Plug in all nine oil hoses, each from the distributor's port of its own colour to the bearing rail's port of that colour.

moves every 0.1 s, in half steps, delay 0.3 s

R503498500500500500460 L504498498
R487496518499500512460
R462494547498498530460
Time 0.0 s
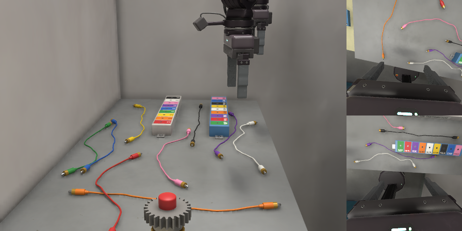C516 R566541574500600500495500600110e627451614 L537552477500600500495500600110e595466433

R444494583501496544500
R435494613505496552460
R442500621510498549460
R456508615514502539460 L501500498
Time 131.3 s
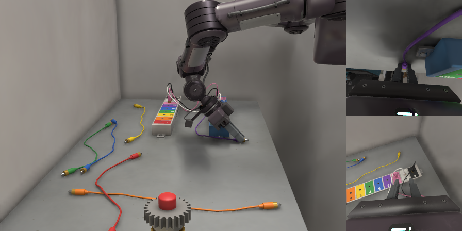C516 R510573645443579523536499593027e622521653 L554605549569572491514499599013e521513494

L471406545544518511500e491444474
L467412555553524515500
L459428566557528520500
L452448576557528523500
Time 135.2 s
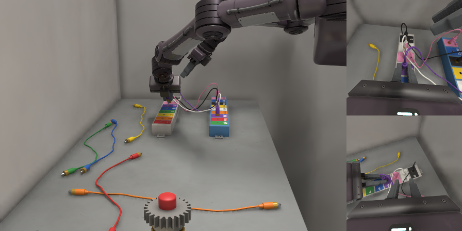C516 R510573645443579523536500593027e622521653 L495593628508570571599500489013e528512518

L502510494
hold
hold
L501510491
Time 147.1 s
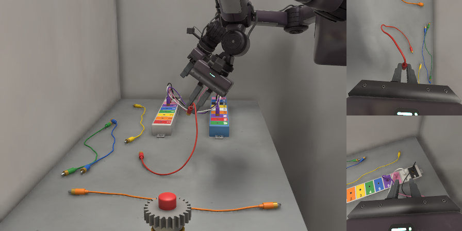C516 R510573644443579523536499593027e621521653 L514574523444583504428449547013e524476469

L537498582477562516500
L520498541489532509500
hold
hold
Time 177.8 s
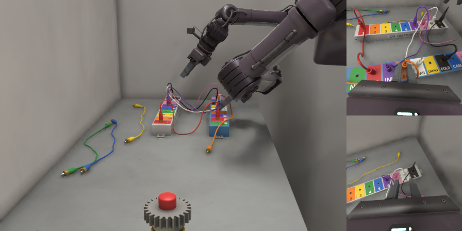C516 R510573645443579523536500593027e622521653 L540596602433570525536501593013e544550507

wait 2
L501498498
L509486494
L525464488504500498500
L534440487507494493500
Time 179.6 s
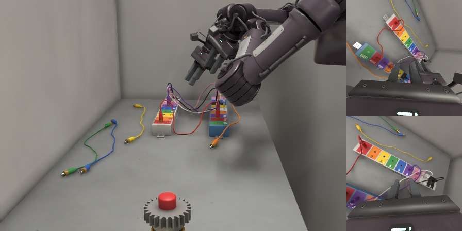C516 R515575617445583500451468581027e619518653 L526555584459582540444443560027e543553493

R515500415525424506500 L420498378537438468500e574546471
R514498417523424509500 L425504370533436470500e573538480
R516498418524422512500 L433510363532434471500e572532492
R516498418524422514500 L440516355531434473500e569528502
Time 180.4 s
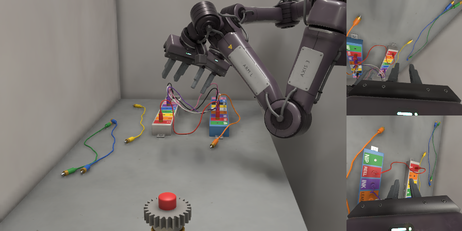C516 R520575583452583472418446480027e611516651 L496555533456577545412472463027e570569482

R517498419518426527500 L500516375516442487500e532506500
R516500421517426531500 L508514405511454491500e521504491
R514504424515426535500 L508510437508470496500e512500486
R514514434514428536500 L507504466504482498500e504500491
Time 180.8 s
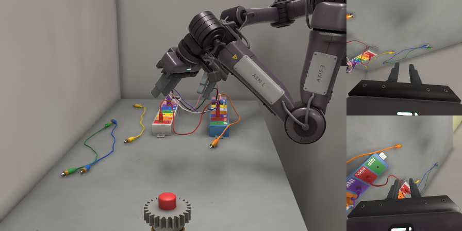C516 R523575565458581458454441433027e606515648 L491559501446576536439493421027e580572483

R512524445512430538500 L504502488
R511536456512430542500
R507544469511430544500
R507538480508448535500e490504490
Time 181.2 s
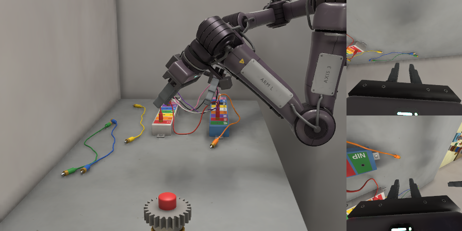C516 R526578548465575444519447417027e599515643 L492561488442576528456500410027e584573481

R505518493503476517500
hold
R503498500499500502500
R503498500
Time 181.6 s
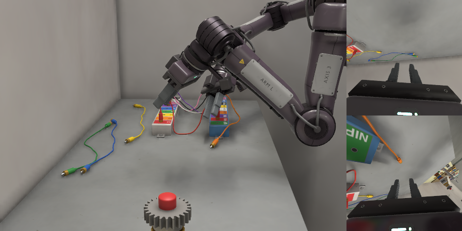C516 R527586543470571436560461430027e597517641 L492561488442577528456500410027e584572481

R502498501500500500500
hold
hold
L503498502
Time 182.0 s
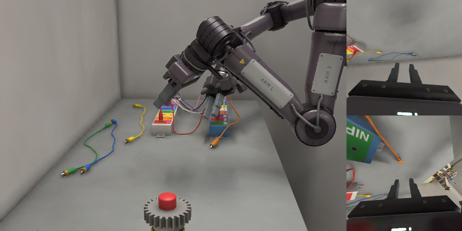C516 R527586543470570436560461430027e597517642 L492561488442577528456500410027e584572481

hold
L503498502
hold
hold
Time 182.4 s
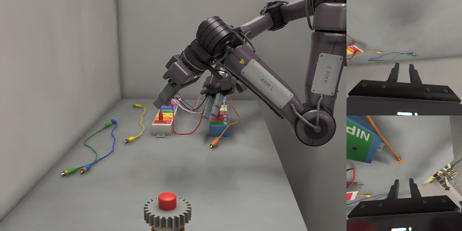C516 R527586543470570436560461430027e597517642 L492561489442577528456500410027e584573481

R505522489502472521500
R507546480506446541500 L503498500
R508552479506442548500
R507544480503448544500
R506534485502460536500
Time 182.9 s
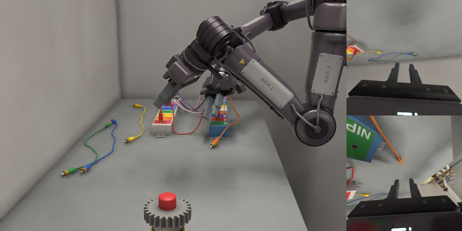C516 R528589541472568432573469439027e596518640 L492561489442577528456500410027e584573481

R505524489502472526500
R505512496500484514500
R504502498
hold
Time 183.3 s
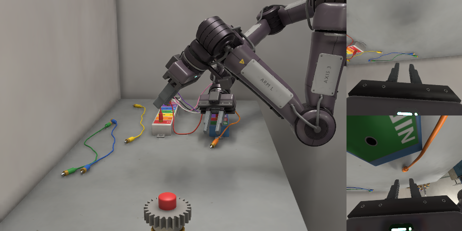C516 R528598538478563425595496468027e593520636 L492561489442577528456500410027e584573481

hold
hold
hold
hold
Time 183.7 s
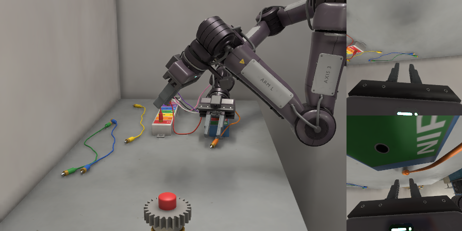C516 R529600537479561424596500473027e593521636 L492561489442577528456500410027e584573481

R503500502
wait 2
R502498501
hold
R503498502502502501500
R512498511506514499500
R521498519511528495500
R526498526512538494500 L504498501
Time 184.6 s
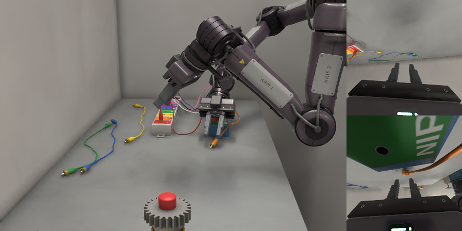C516 R529600537479561424596499473027e593521636 L492561489442577528456500410027e584573481

R529498528512540494500
R524498524511536495500
R517500517510526497500
R509500509506514499500
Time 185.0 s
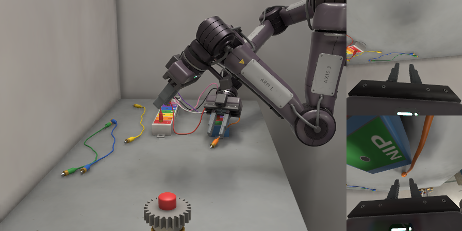C516 R533600542465568435588499452027e600521642 L492561489442577528456500410027e584573481

R505500503
R503498500500502500500
hold
R503498500
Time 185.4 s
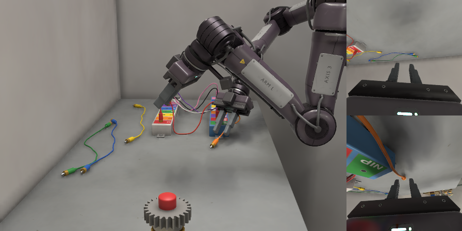C516 R536600545457572446579501438027e602521643 L492561489442577528456500410027e584573481

hold
R501500498
R493508485500496500500
R485514472500494500500
R483520469500494500500
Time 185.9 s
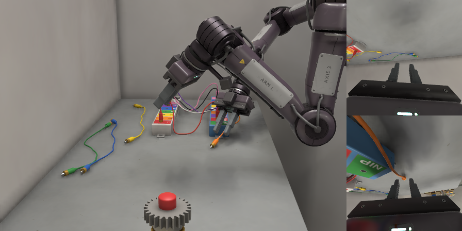C516 R536600545456572446578500437027e602522643 L492561489442577528456500410027e584573481

R486522471500494500500
R492520480
R497516490499498502500
R500512497
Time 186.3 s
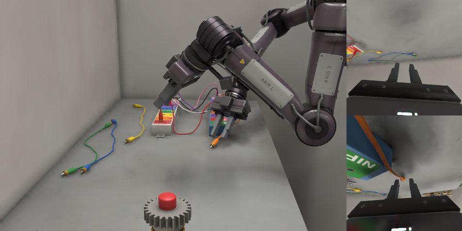C516 R533603540458572445580500440027e598524639 L492561489442577528456500410027e584573481

R500506500
hold
R503502500
hold
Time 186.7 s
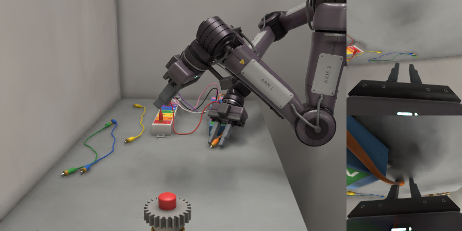C516 R531607537459572443581500442027e596526636 L492561489442577528456500410027e584573481

hold
hold
R503502500500500500473
hold
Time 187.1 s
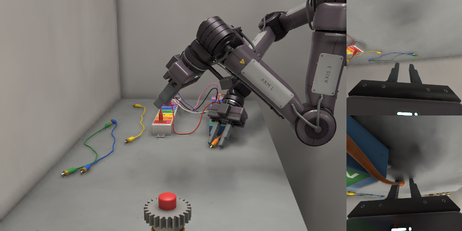C516 R531607537459572443581500442027e596526636 L492561489442577528456500410027e584573481

hold
hold
R503502500
hold
hold
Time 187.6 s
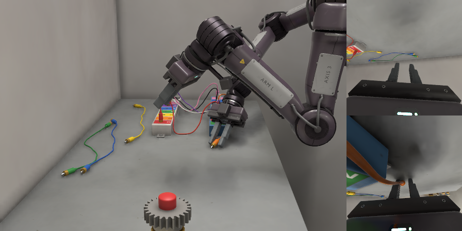C516 R531607537459571443581500442013e596526636 L492561489442577528456500410027e584573481

hold
R498476506498504496500e497484505
R494450513496510492500e498470513
R486430520489522485500
R486426524481534475500
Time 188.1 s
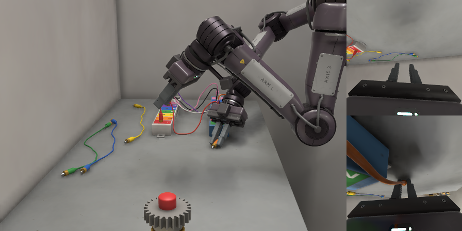C516 R531607537460572443581500442013e596525636 L492561489442577528456500410027e584573481

R484428530472546463500
R480436532468554455500
R480440532464560453500
R479442534463562452500
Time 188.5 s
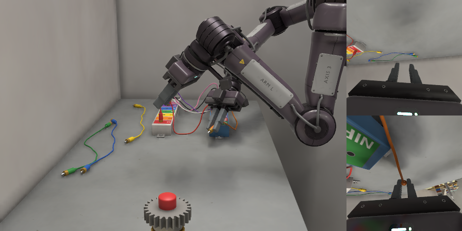C516 R528592542459572444566481428013e598520641 L492561489442577528456500410027e584572481

R478450536464562450500
R474460540464562450500
R468474546464564450500
R466484552461562451500
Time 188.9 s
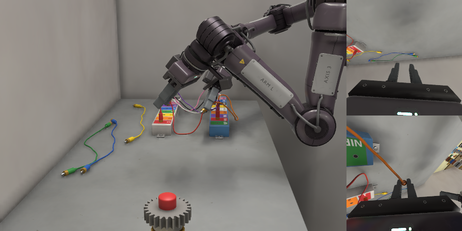C516 R523580548459571443524448418013e601520644 L492561489442577528456500410027e584572481

R464492555461562451500
R463498557464562450500e500506497
R461498556464562450500
R459498555464562450500
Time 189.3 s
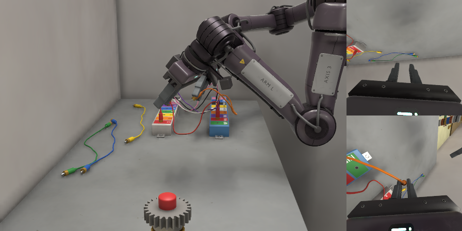C516 R515574560459570442457429444013e604523644 L492561489442577528456500410027e584572481

R458500553464562450500
R456498549463562452500
R451498546463560452500
R451502542464558453500
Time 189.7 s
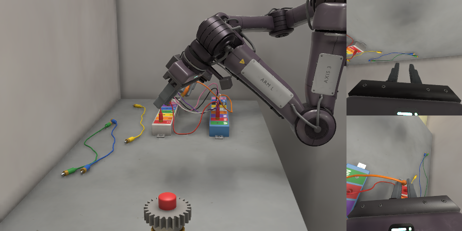C516 R506574572458570442417445493013e602524643 L492561489442577528456500410027e584573481

R457514533470550459500
R468526524477538470500
R480542515485526480500
R490554510491514489500
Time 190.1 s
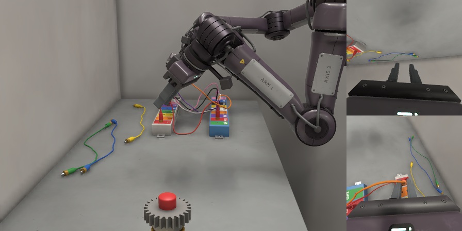C516 R496574581458570442410478538013e598525639 L492561489442577528456500410027e584573481

R498554506498506496500
R502546501500502500500
R503532500
R503516500
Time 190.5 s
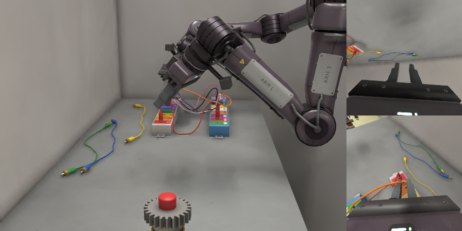C516 R490585585458569441419500558013e594529632 L492561489442577528456500410027e584573481

R503504500
hold
hold
hold
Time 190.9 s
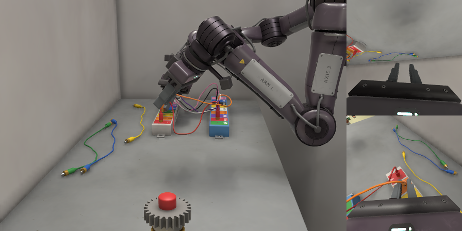C516 R490591585458569442419500559013e594531631 L492561489442577528456500410027e584573481

R503504500
R502510501
R504512501
R504510501
R503512502
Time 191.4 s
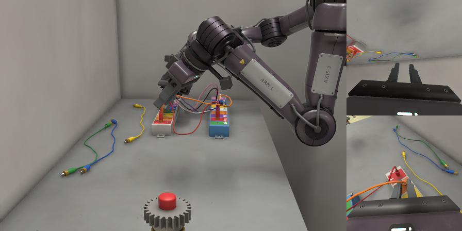C516 R490592585458569442419500559013e593531631 L492561489442577528456500410027e584573481

R503512502
R503510502
hold
hold
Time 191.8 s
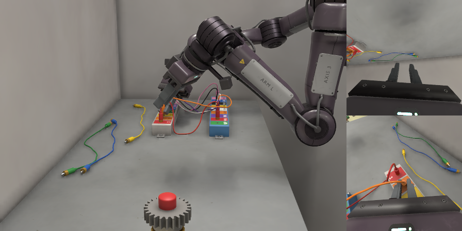C516 R490594585458569442419500559013e593532630 L492561489442577528456500410027e584572481

hold
R504514501
R505520503502502497500
R505524503
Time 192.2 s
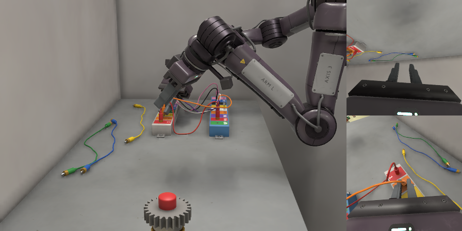C516 R490595586457569441419500558013e593532630 L492561489442577528456500410027e584572481

R504522501504500498500
hold
hold
R504512501502500497500
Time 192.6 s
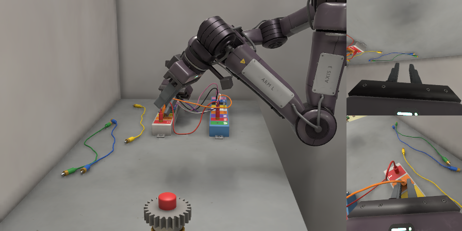C516 R490596586457569441419500559014e593532629 L492561489442577528456500410027e584572481

hold
hold
R504516501502508497500
R504520501504516498500
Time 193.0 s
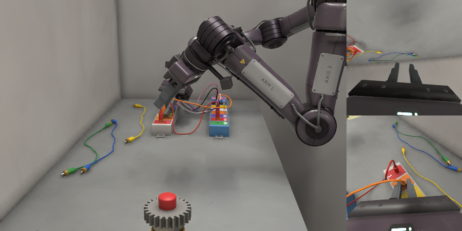C516 R490597586458569442419500558013e593532629 L492561489442577528456500410027e584572481

R504520501504520498500
R504520501502518497500
R504518501502512497500
hold
